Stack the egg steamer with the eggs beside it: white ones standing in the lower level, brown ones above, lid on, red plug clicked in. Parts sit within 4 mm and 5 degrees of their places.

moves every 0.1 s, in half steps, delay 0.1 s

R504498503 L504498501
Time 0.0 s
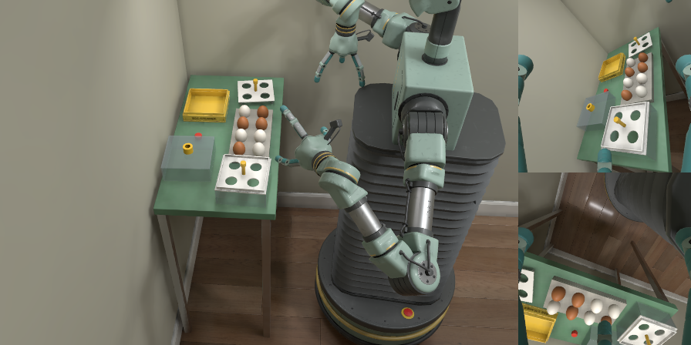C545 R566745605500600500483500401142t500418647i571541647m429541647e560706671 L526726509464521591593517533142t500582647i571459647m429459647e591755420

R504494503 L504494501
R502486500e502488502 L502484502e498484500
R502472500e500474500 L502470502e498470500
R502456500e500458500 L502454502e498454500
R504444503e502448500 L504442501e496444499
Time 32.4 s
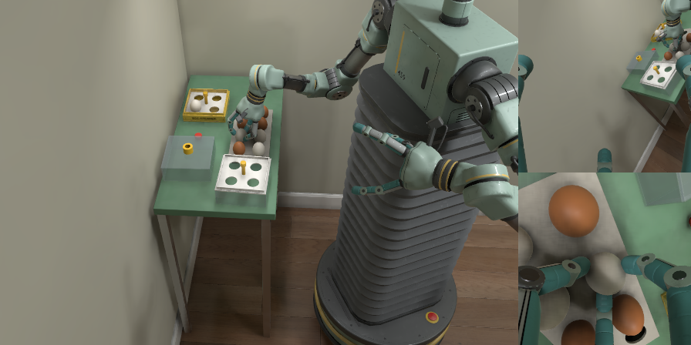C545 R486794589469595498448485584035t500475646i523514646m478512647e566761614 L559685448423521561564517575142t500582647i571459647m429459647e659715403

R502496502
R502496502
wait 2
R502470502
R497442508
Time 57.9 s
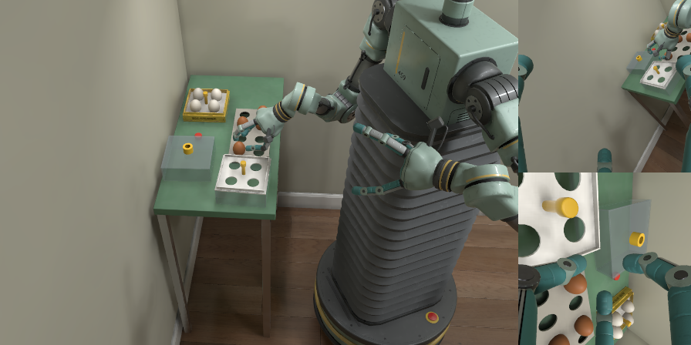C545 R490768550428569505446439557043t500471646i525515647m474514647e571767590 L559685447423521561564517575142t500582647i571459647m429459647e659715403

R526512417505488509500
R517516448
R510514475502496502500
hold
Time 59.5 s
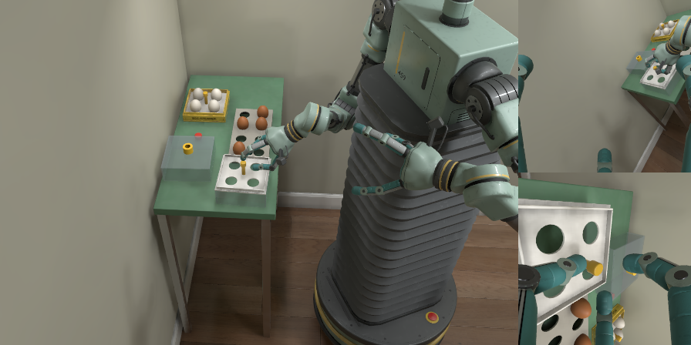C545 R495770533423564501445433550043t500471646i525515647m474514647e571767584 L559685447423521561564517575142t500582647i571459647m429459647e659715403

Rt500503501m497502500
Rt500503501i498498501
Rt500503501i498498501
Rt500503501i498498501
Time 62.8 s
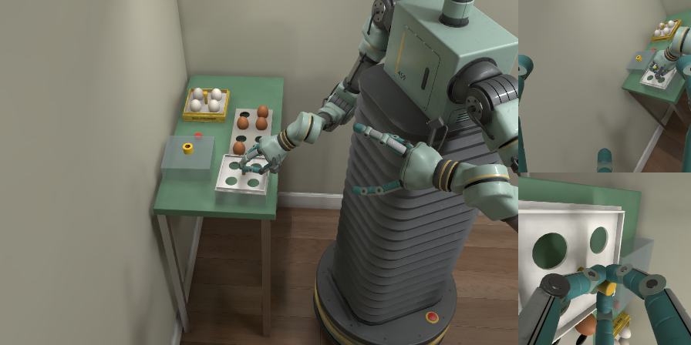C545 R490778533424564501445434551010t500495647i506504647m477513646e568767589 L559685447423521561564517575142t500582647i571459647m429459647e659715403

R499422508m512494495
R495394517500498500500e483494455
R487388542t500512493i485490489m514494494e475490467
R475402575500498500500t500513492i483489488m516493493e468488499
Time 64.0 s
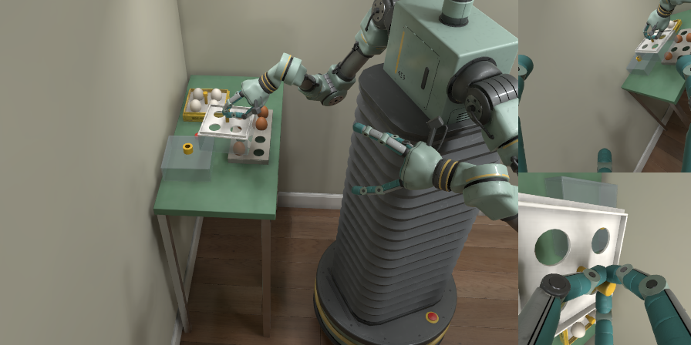C545 R476754571424565498443434549009t500495646i505505647m477512646e560760609 L559685448423521561564517575142t500582647i571459647m429459647e659715403

R455494634
R455494634500498500500
R453494634
R453494632
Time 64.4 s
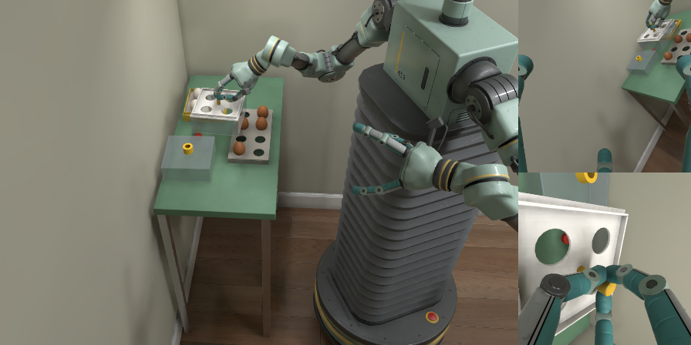C545 R468754593424565497442435549009t500495646i505505647m477512646e562752629 L559685448423521561564517575142t500582647i571459647m429459647e659715403

R453494632498498500500
R455498632
R456508628
R459528623500500500500
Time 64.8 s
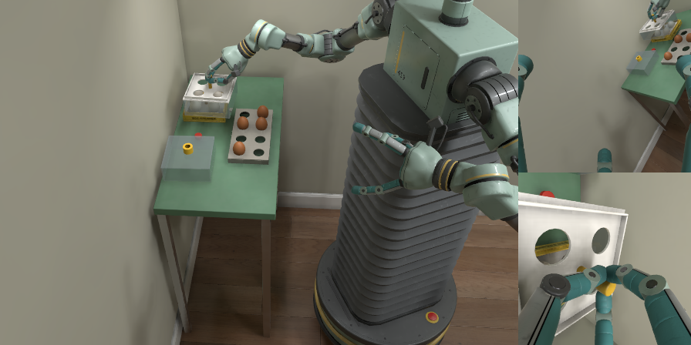C545 R459754615425566496441436548009t500495646i505505647m477512646e563742643 L559685448423521561564517575142t500582647i571459647m429459647e659715403

R467548600e502488512
R481562568e503506496
R492554533502498500500e504516488
R500534512
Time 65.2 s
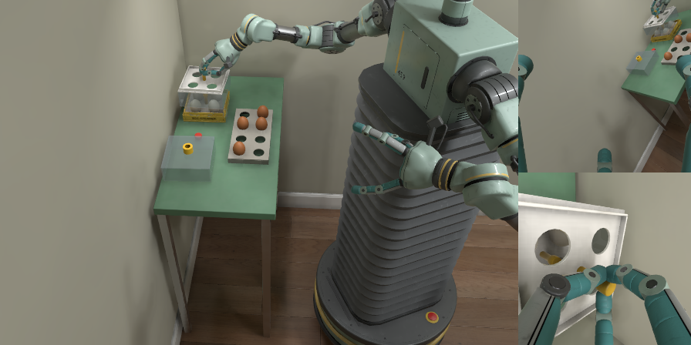C545 R453761633425566495440436549009t500495646i505505647m477512646e564739647 L559685448423521561564517575142t500582647i571459647m429459647e659715403

hold
hold
R502496500
hold
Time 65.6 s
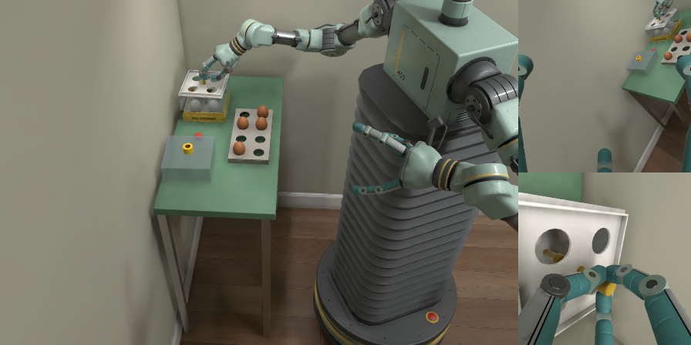C545 R452766635425566495440436547009t500495646i505505647m477512646e565740646 L559685448423521561564517575142t500582647i571459647m429459647e659715403

R502496500
R504496501502496500500
R504498501504492499500
R504498501506490499500
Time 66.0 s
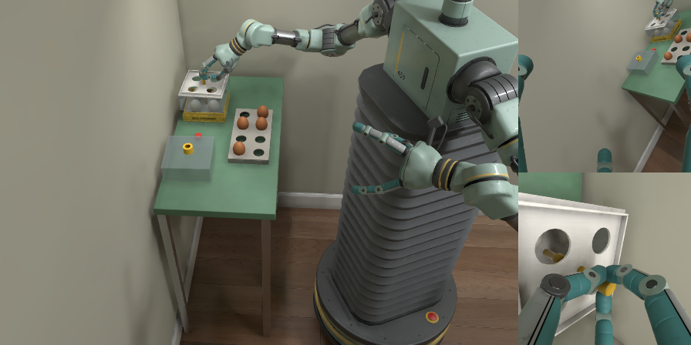C545 R452766635425566495440436547009t500495646i505505647m477512646e565740646 L559685448423521561564517575142t500582647i571459647m429459647e659715403

R504500501506490501500
R504504501
R504510501
R504514501
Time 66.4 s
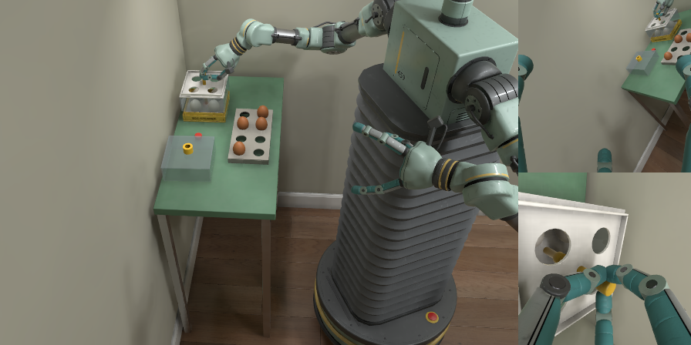C545 R452767635426566493437434542009t500495646i505505647m477512646e565739648 L559685448423521561564517575142t500582647i571459647m429459647e659715403

R502516500
R502514500
R502510498
R502504498500500500500
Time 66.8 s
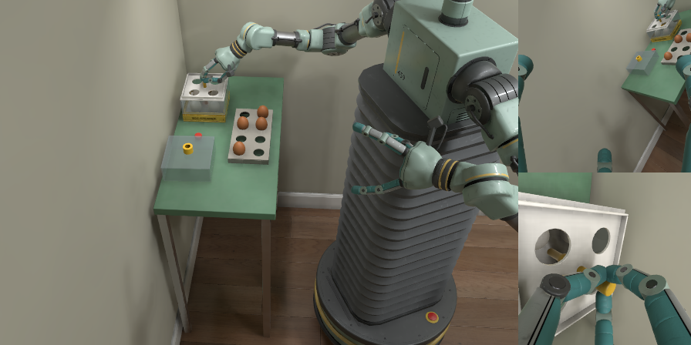C545 R453770635426566493437434541009t500495646i505505647m477512646e566740647 L559685448423521561564517575142t500582647i571459647m429459647e659715403

hold
hold
hold
hold
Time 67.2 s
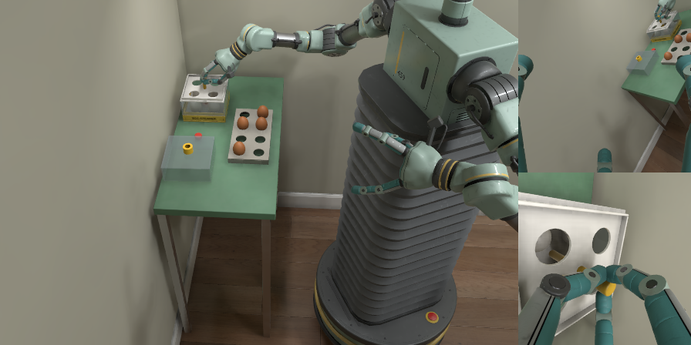C545 R452771635426566493437434541009t500495646i505505647m477512646e566740646 L559685448423521561564517575142t500582647i571459647m429459647e659715403

hold
R504496499
hold
hold
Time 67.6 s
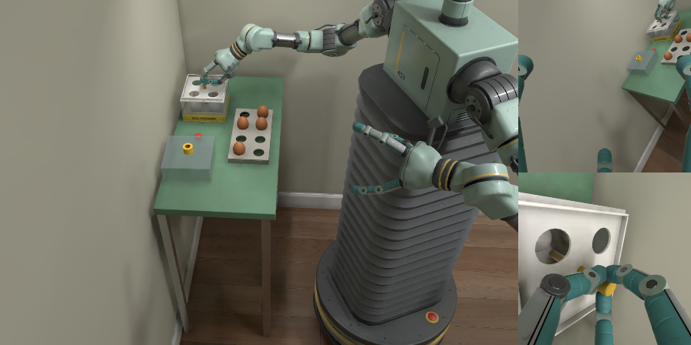C545 R453771635426566493437434541009t500495646i505505647m477512646e566740646 L559685448423521561564517575142t500582647i571459647m429459647e659715403

hold
hold
Rt500511494i486490490m513494494
Rt500504498i495497497m505498498
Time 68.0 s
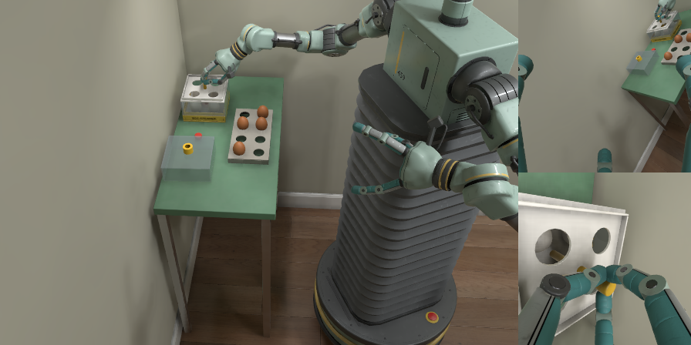C545 R453771635426567493437434541009t500495646i505505647m477512646e566741646 L559685448423521561564517575142t500582647i571459647m429459647e659715403

Rt500499500i501500500m499500500
Rt500498500i502501500m498501500
Rt500497500i502502500m498502500
Rt500496500i503502500m497502500
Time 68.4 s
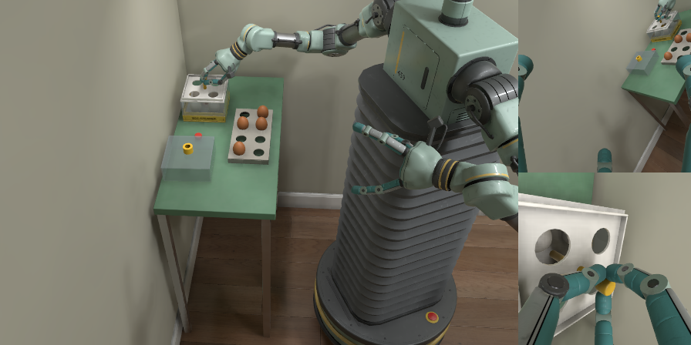C545 R453771635426566493437434541013t500493647i507506648m475513646e566740646 L559685448423521561564517575142t500582647i571459647m429459647e659715403

Rt500483500i514507499m491506500
Rt500479500i518509499m487508500
Rm491506501
Rm497502500
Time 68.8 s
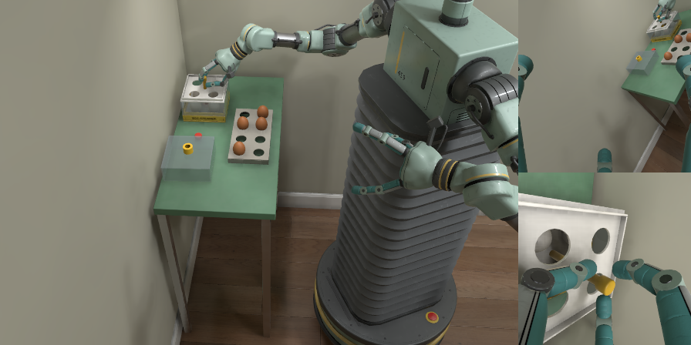C545 R453771635426566493437434541038t500478647i517511647m467518646e566740646 L559685448423521561564517575142t500582647i571459647m429459647e659715403

R504494501m503499500
R516478501i501500500m505498500
R532460493498502498500m506497500
R547462461493506493500m506497500
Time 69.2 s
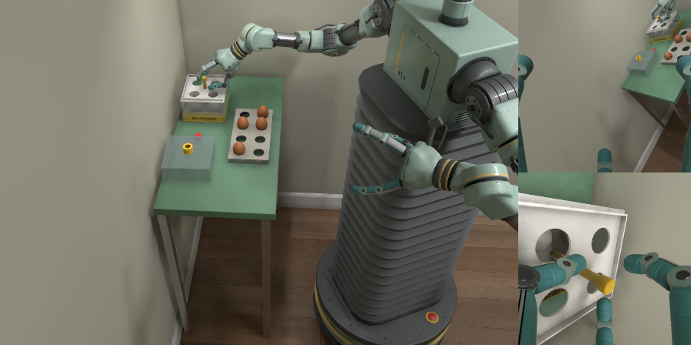C545 R453770635426566493437434541050t500470647i526515646m466520647e567740647 L559685448423521561564517575142t500582647i571459647m429459647e659715403

R559476425488512488500m506496500
R562496395484516485500m505497500
R560508382482518485500e502546452
R557516380482518485500e496550440
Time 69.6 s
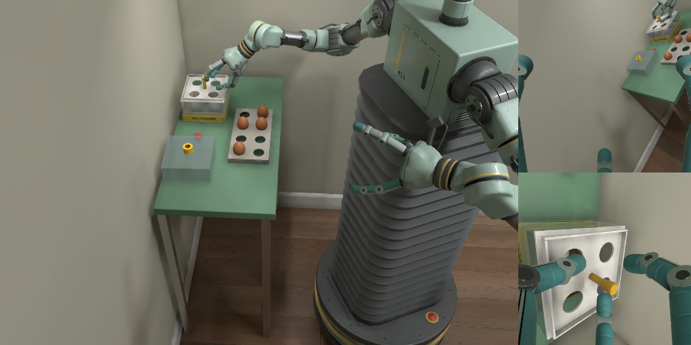C545 R462766625429570493436440548045t500470647i526515646m473516647e570742647 L559685448423521561564517575142t500582647i571459647m429459647e659715403

R557518380483518483500e493552432
R557518380483516483500
R557518380483516483500
R557520380483516483500
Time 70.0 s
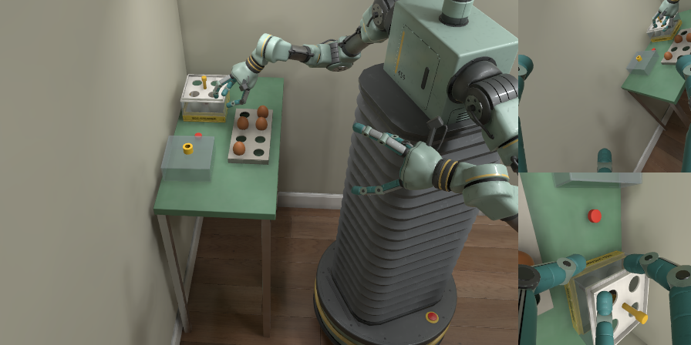C545 R472769604435576493437452561044t500470647i526515646m474515647e569750636 L559685448423521561564517575142t500582647i571459647m429459647e659715403

R557522380483518483500
R554530383483518483500
R548542395484516485500
R535554425488512488500
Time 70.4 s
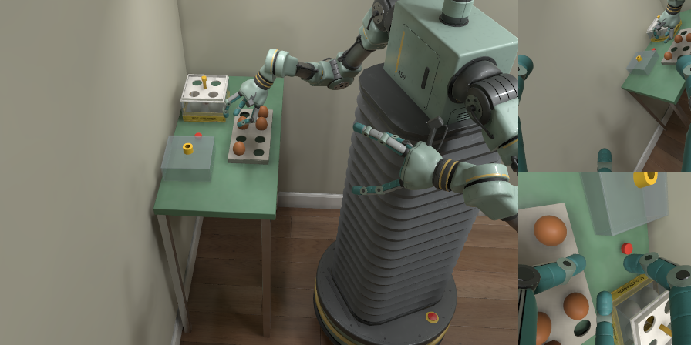C545 R482774583442581491439465571044t500470647i526515646m474515647e568759621 L559685448423521561564517575142t500582647i571459647m429459647e659715403

R521556457491508492500
R511542486
hold
R502506502
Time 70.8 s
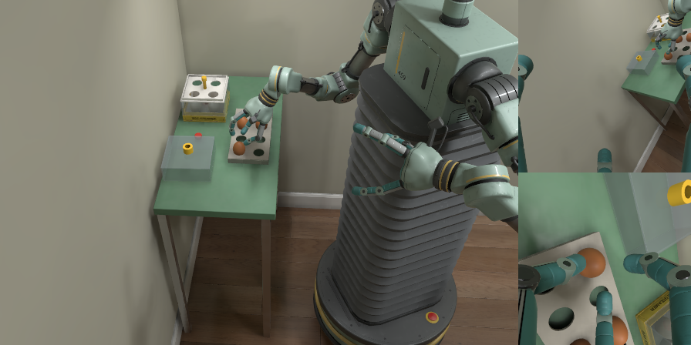C545 R486783573446584490442472577044t500470647i526515646m474515647e572763613 L559685447423521561564517575142t500582647i571459647m429459647e659715403

hold
hold
hold
hold
hold
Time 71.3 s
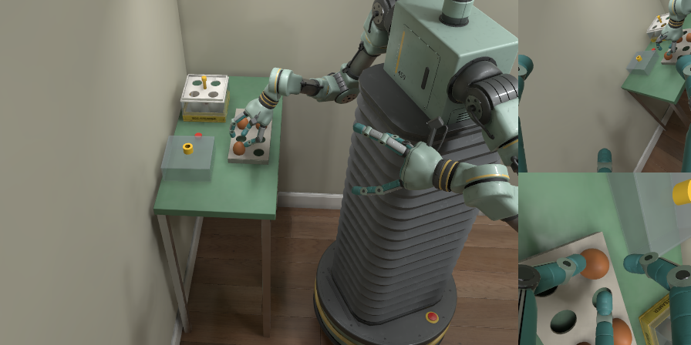C545 R486784573446584489442473577044t500470647i526515646m474515647e572763613 L559685447423521561564517575142t500582647i571459647m429459647e659715403

R501498504
hold
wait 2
R498514502
R495530503
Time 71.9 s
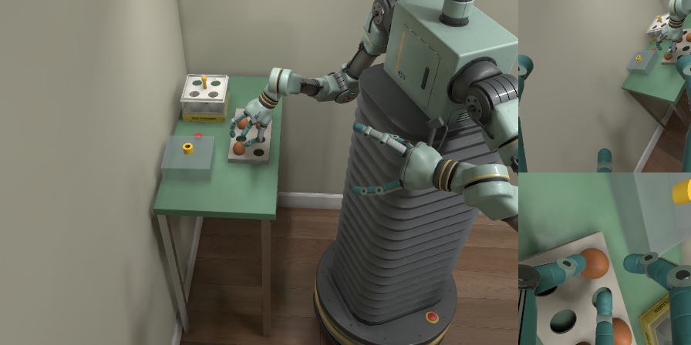C545 R486784573446584489442473577044t500470647i526515646m474515647e573763613 L559685447423521561564517575142t500582647i571459647m429459647e659715403

R495544503
R496548501
R498542502
R500532502
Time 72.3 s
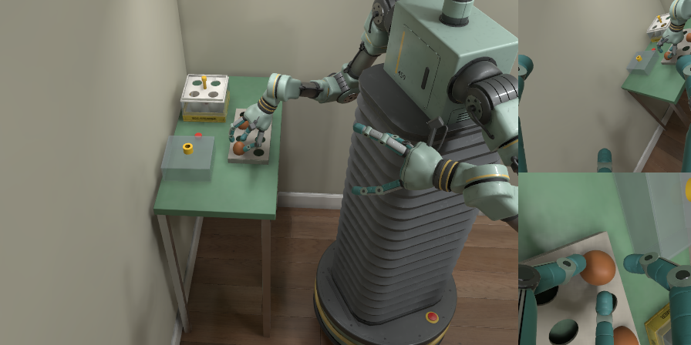C545 R485790573446584489442473577044t500470647i526515646m474515647e574764613 L559685447423521561564517575142t500582647i571459647m429459647e659715403

R500516502
hold
hold
hold
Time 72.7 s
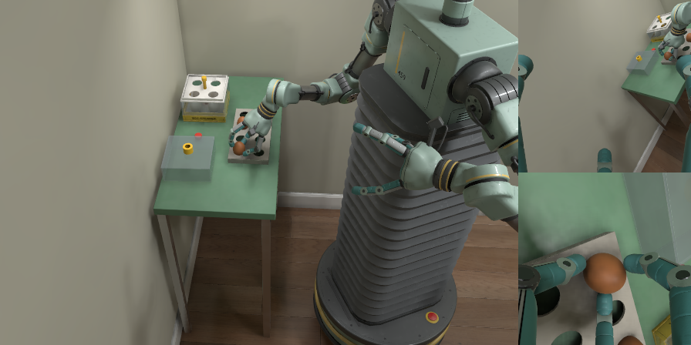C545 R485794573446584489442473577044t500470647i526515646m474515647e575764613 L559685447423521561564517575142t500582647i571459647m429459647e659715403

Rt500504500i497498500m504498500
Rt500505500i496497500
Rt500505500m504498500
Rt500501500i501500500m502499500
Rt500503498i496498498m504497498
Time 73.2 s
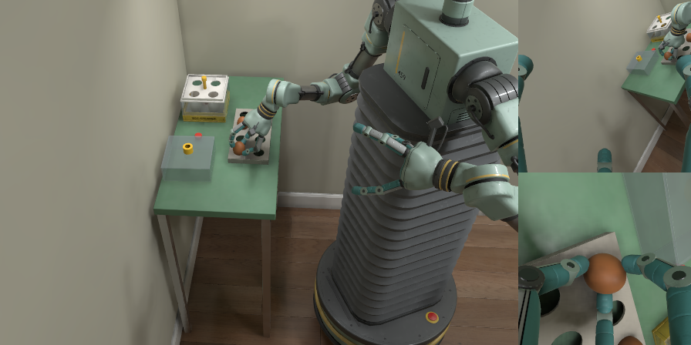C545 R485794573446584489442473577038t500474647i524514647m477513647e575764613 L559685447423521561564517575142t500582647i571459647m429459647e659715403

Rt500507497i491495496m509495496
R499496504m508495497
R494478511t500506498
R486458522i493496498
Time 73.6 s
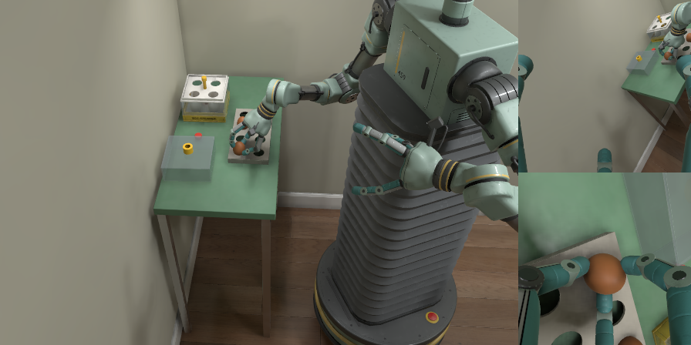C545 R485794573447584489442473577036t500475646i523513646m478512646e575764613 L559685447423521561564517575142t500582647i571459647m429459647e659715403

R468440547500498498500
R454434571501494496500
R440432589501492496500t500507498i492495497m509496496
R435434595501490496500i491495497m510495496
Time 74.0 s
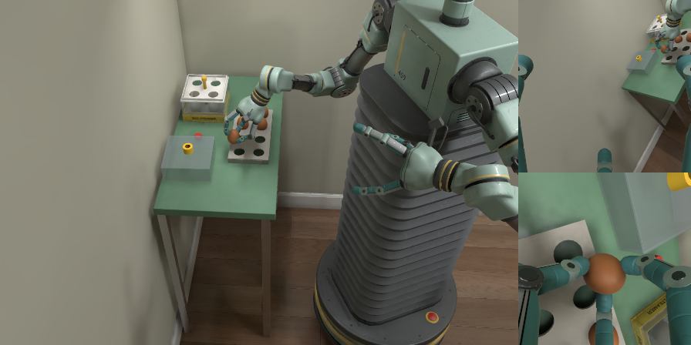C545 R479785581448585489440473575036t500475646i522513646m478512646e570761617 L559685447423521561564517575142t500582647i571459647m429459647e659715403

R433436596500490498500t500508497i490494496m511495495
R433436598500490498500
R433438598501490496500
R433436598501490496500
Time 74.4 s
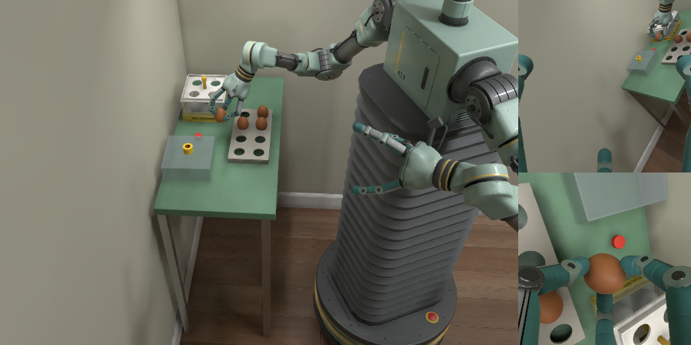C545 R467775597450585486435474572035t500475646i523513646m478513646e559751628 L559685448423521561564517575142t500582647i571459647m429459647e659715403

R433436596501490496500
R433438596500490498500
R431442598500490498500
R433454598500490498500
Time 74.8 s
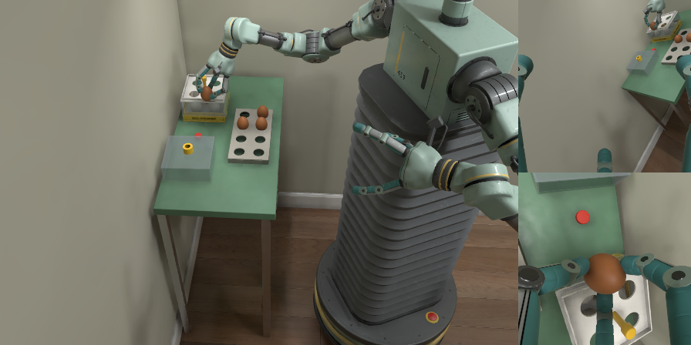C545 R455765614453587483430475567035t500475646i523513646m478513646e549739636 L559685448423521561564517575142t500582647i571459647m429459647e659715403

R438490591502490498500
R448528579502490498500
R467556551
R483560528
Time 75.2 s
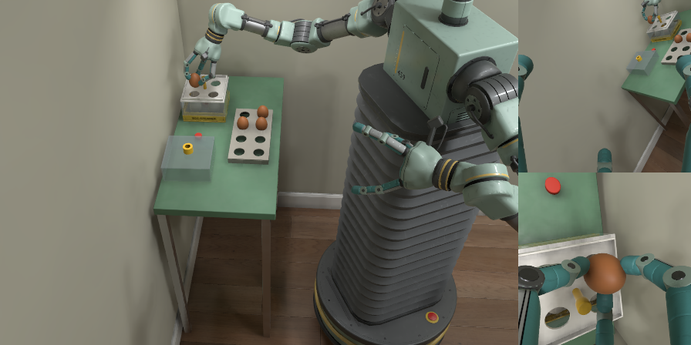C545 R445764629456588481426476563035t500475646i523513646m478513646e540730637 L559685448423521561564517575142t500582647i571459647m429459647e659715403

R497544508502498500500
hold
hold
hold
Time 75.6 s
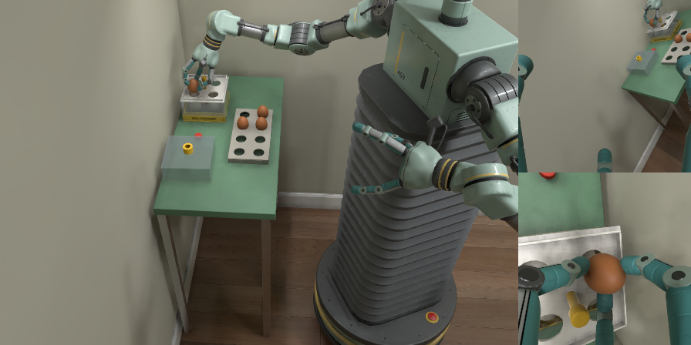C545 R443771631456588481425476562035t500475646i523513646m478513646e538731635 L559685448423521561564517575142t500582647i571459647m429459647e660715403

hold
R502498500
R502502498498500502500
R503512496495500505500m510494496
R505520497495500507500
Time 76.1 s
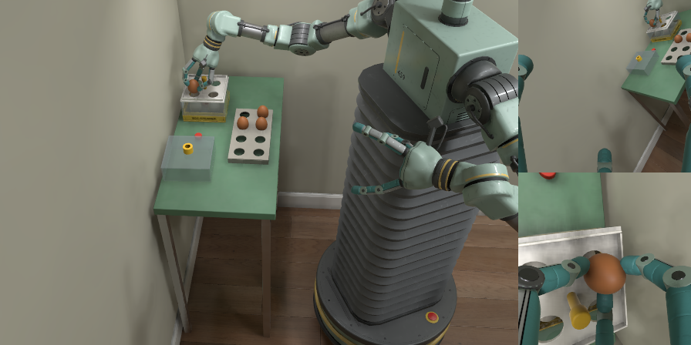C545 R443772630456587480425476562035t500475646i523513646m478513646e539731635 L559685448423521561564517575142t500582647i571459647m429459647e659715403

R504522499
R504518501
hold
hold
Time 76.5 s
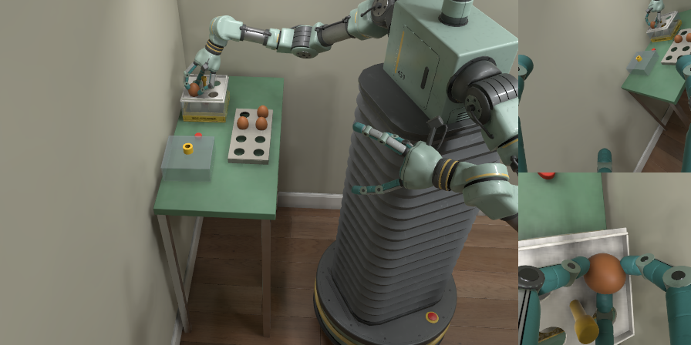C545 R443776630453586479426475562035t500475646i523513646m478512646e540733634 L559685448423521561564517575142t500582647i571459647m429459647e659715403

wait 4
R502496498
hold
R503496496
Re495504491
hold
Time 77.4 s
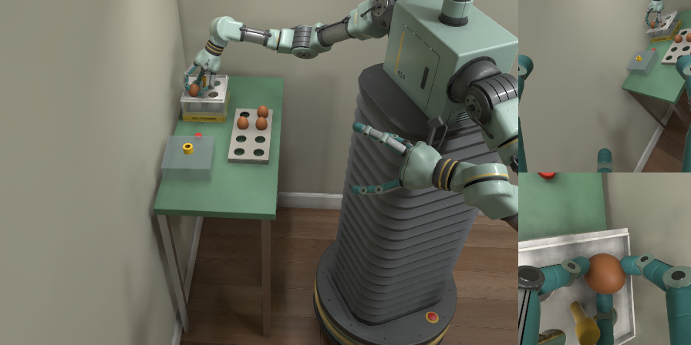C545 R443776630453586479426475562035t500475646i522513646m478513646e541733634 L559685448423521561564517575142t500582647i571459647m429459647e659715403

hold
hold
Rt500506498i492496497m508495497
Rt500502499i497499499m503498499
R504496501t500499500i501500500m499500500
